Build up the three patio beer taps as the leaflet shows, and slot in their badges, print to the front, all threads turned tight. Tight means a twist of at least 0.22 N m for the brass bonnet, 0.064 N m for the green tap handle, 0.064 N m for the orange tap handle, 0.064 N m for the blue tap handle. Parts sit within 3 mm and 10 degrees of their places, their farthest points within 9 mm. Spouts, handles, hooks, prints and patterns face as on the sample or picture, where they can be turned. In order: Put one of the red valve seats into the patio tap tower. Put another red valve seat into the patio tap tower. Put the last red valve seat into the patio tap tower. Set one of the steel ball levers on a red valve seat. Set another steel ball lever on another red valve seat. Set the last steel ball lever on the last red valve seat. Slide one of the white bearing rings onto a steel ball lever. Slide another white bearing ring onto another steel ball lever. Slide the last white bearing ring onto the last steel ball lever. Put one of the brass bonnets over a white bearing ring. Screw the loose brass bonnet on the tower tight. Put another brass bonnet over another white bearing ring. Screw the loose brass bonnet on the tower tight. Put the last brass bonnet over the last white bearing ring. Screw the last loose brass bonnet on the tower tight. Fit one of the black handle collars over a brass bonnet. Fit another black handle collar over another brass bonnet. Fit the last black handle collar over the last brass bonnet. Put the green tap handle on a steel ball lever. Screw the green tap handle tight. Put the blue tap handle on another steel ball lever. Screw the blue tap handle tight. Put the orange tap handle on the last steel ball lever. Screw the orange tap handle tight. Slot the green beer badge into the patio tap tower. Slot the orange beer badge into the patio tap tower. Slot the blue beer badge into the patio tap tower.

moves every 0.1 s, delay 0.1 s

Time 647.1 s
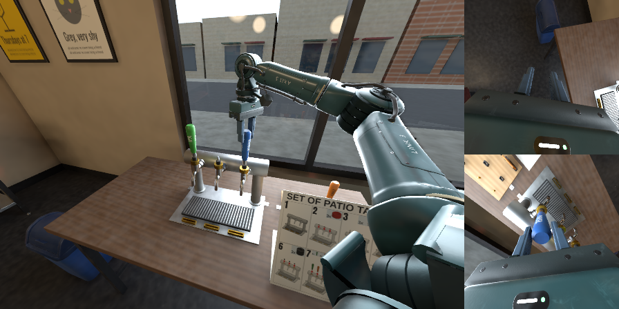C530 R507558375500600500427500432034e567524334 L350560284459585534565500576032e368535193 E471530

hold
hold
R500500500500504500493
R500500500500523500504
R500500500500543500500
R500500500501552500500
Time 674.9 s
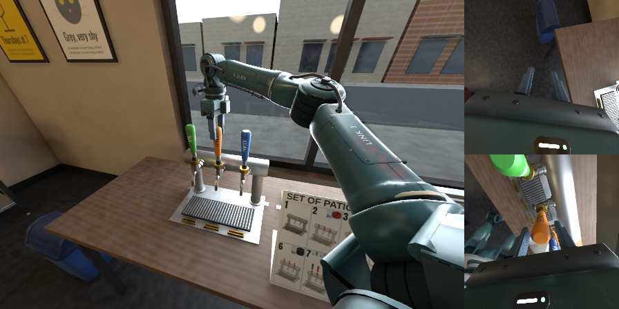C530 R482558382500600500520500598050e539520337 L350560284459585534565500576032e368535193 E471530

R500500500500447500500
R500500500499447500500
R500500500499447500500
R500500500499447501500
R500500500500447501500
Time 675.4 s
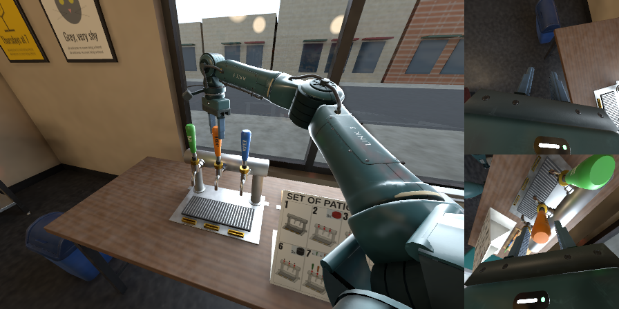C530 R482557382500600500429500571050e539521337 L350559284459585534565500576032e368535193 E471530

R500500500500448500500
R500500500500448500500
R499500500499447500500
R500500500499450500500
R500500500500469500500
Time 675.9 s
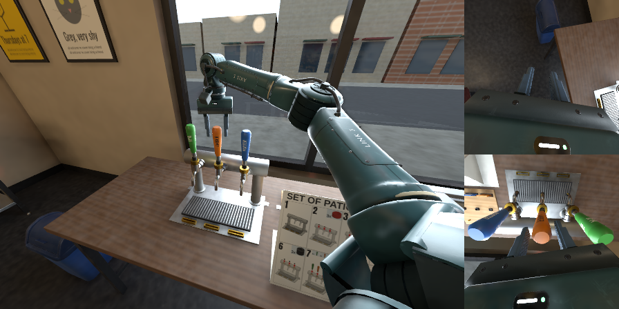C530 R482557382500600500402500481050e539523337 L350559284459585534565500576032e368535193 E471530

R500500500500489500500
hold
R500500500500500500500
R500500500500500500473
hold
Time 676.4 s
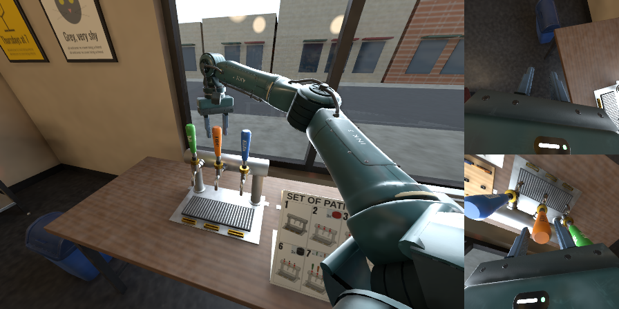C530 R482557382500600500407500463049e539523337 L350559284459585534565500576032e368535193 E471530

hold
hold
hold
hold
R501500500500504500500
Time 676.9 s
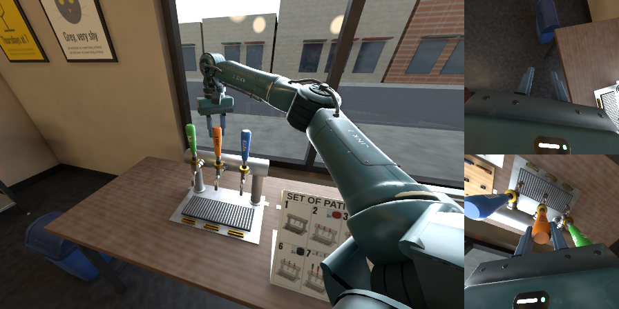C530 R482557382500600500407500463033e539523337 L350559284459585534565500576032e368535193 E471530

R501500500500522500500
R500500500501542500500e502494498
R500500500501551500500
R500500500500552499500
R500500500500553499500
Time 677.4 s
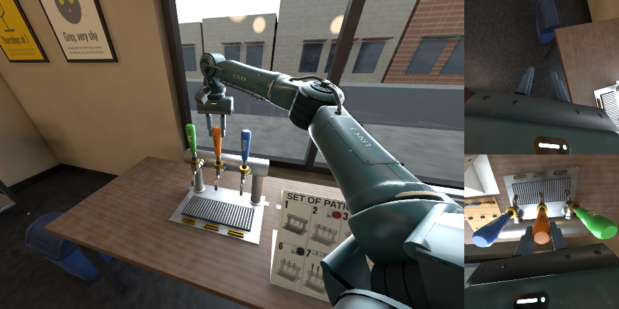C530 R482557382500600500405500532033e539521337 L350559284459585534565500576032e368535193 E471530

R501500500501553499500
R501500500501553499500
R500500500500553500500
R500500500500553500500
R500500500500553500500
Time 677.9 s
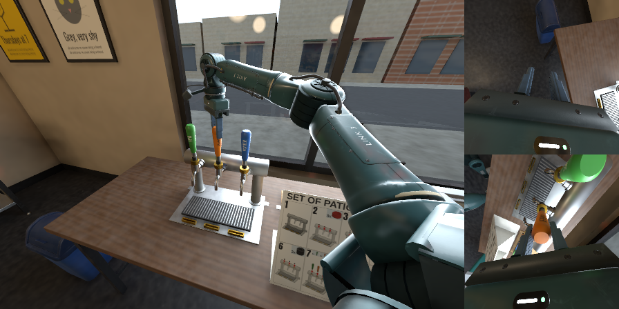C530 R482557382500600500475500597033e539520337 L350559284459585534565500576032e368535193 E471530

R500500500500553500500
R500500501501553499500
R500500501501553499500e499494498
R500500501501553499500
R500500501501553499500
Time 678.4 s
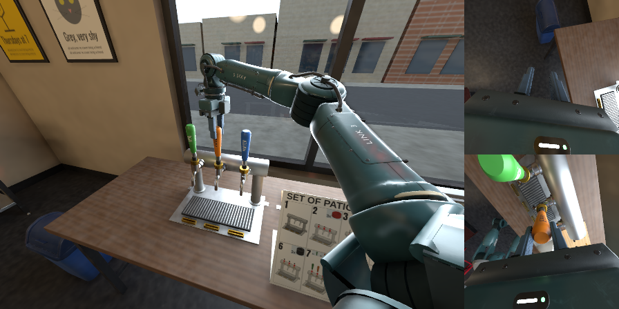C530 R482558382500600499567501574033e539519336 L350559284459584534565500576032e368535193 E471530

R500500501501553499500
R501500501501553499500
R501500501501553499500
R501500501501553499500
R501500501501553499500e498494498
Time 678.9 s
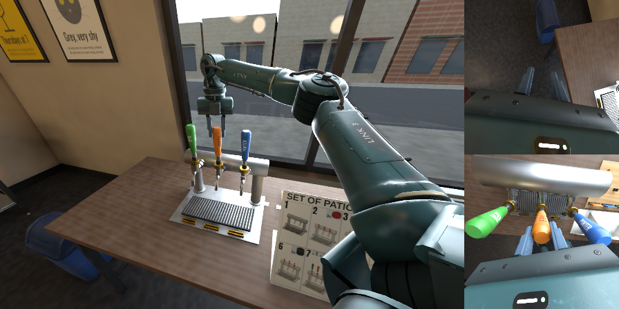C530 R482558382499600500599501485033e540518336 L350560284459585534565500576032e368535193 E471530

R501500501500553499500
R501501501500553499500
R501501501500553499500
R501501501500553499500
R501501501500553499500
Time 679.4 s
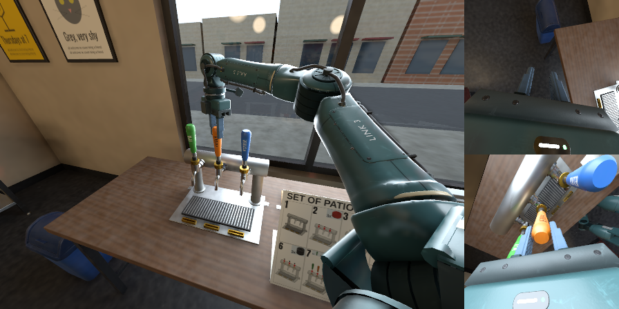C530 R482558382499600500543501410033e539515335 L350559284459585534565500576032e368535193 E471530

R502501501500553499500
R502501501500553499500e497493497
R501500500500549499500
R501500500500531499500
hold
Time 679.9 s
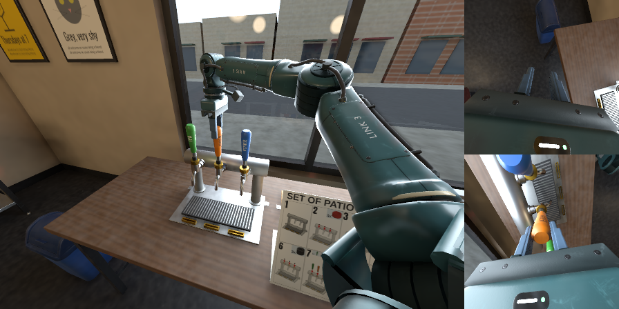C530 R482558382500600500460500408033e539513333 L350559284459585534565500576032e368535193 E471530

R501500500500502500500
hold
hold
R501500500500500500517
hold
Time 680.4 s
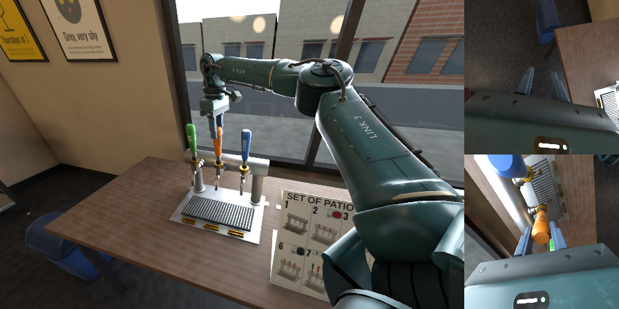C530 R482558382500600500458500409038e539513333 L350559284459585534565500576032e368535193 E471530

hold
hold
R500500500500496500500
R500500500499477500500
R500501500499457500500
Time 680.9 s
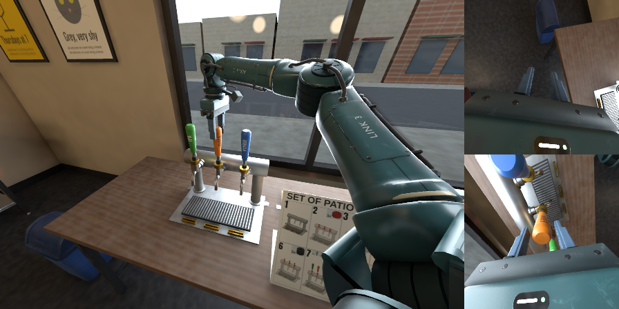C530 R482557382500600500471500404050e539513334 L350559284459585534565500576032e368535193 E471530

R499501500500447500500
R500500500500445500500
R500500500500445500500
R500500500499445501500
R500500500499445500500
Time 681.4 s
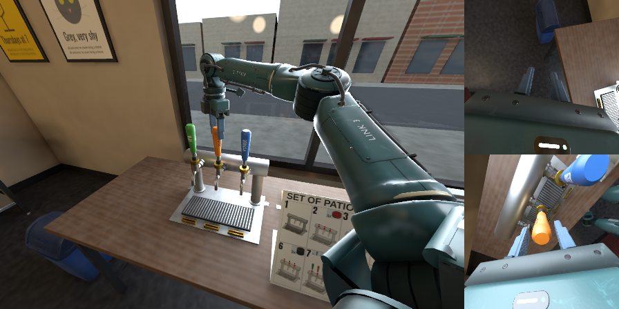C530 R482558382500600500566500425050e539516335 L350559284459585534565500576032e368535193 E471530

R500500500500445500500
R500500500500445501500
R500500500500445501500e501501501
R500500501500445500500
R500500500500445500500
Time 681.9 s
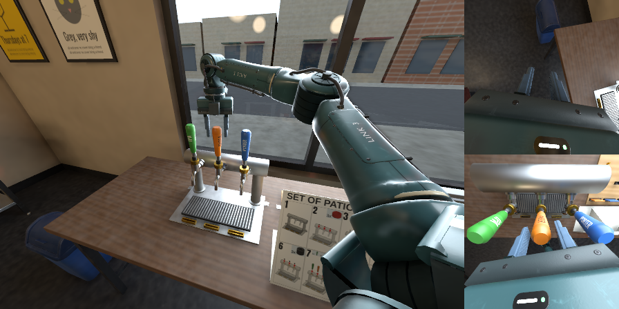C530 R482557382500600500599500517050e539517335 L350559284459585534565500576032e368535193 E471530

R500501500499445500500
R500500500499445500500
R500500500500445500500
R500500500500445501500
R500500500499445501500
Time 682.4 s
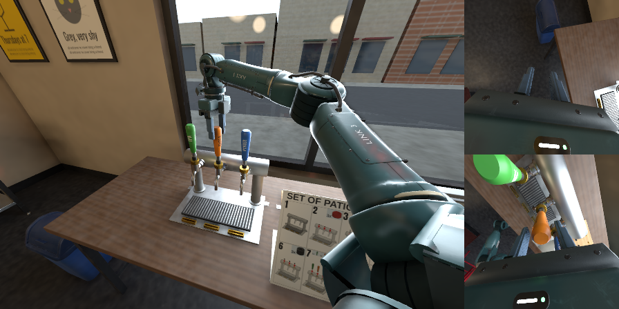C530 R482558382500600500537500593050e539520336 L350559284459585534565500576032e368535193 E471530

R500500500499445500500
R500500500500445500500e500499500
R500500500500445500500
R500499500500445501500
R500500500499445501500
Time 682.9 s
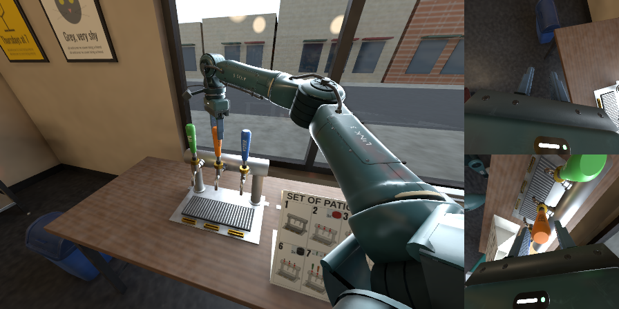C530 R482558382500600500440500580050e539521337 L350559284459584534565500576032e368535193 E471530

R500501500499445500500
R499500500500445500500
R500500500500445500500
R500500500500445500500
R500500500499446500500
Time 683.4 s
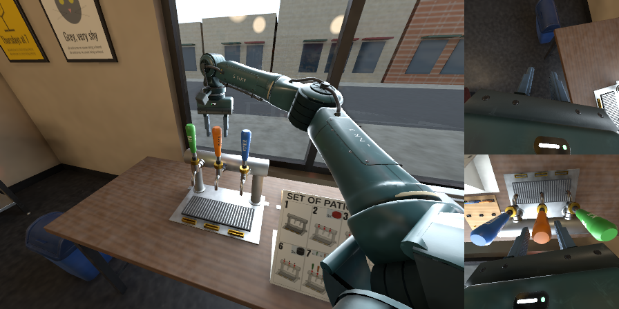C530 R482558382500600500401500490050e539523337 L350559284459585534565500576032e368535193 E471530

R500500500499449500500
R500500500500468500500
R500500500500488500500
hold
hold
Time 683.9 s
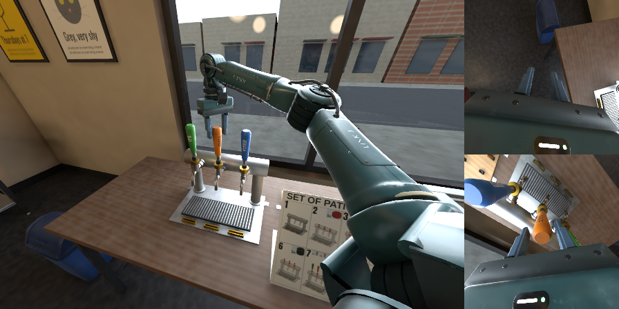C530 R482558382500600500417500444050e539523338 L350559284459585534565500576032e368535193 E471530

R500500500500501500479
hold
hold
hold
hold
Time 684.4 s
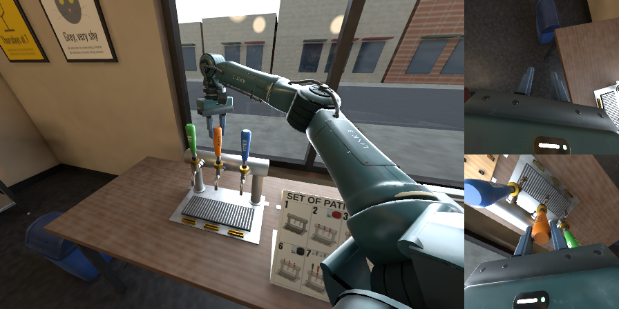C530 R482558382500600500417500444033e539523338 L350559284459585534565500576032e368535193 E471530

hold
R500500500500503500493
R500500500500522500504e502496498
R500500500501542500500
R500500500501551500500
R501500500500552500500
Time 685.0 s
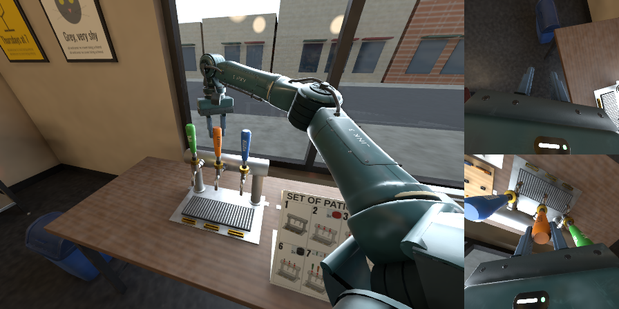C530 R482558382500600500402500483033e539522337 L350559284459584534565500576032e368535193 E471530

R501500500500553500500
R500500500500553499500
R500500500500553499500
R500500500501553499500
R501500500501553499500
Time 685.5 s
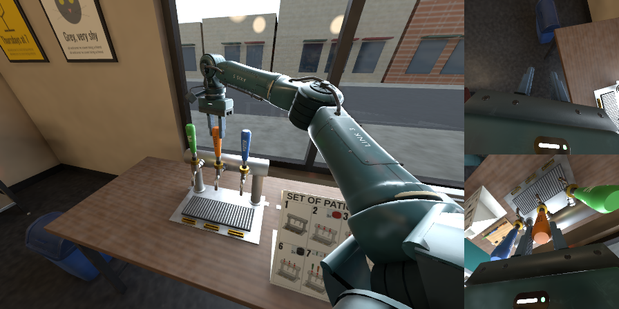C530 R482558382500600500431500572033e539521337 L350559284459585534565500576032e368535193 E471530

R500500500500553500500e501495498
R500500500500553500500
R500500501501553499500
R500500501501553499500
R500500501501553500500
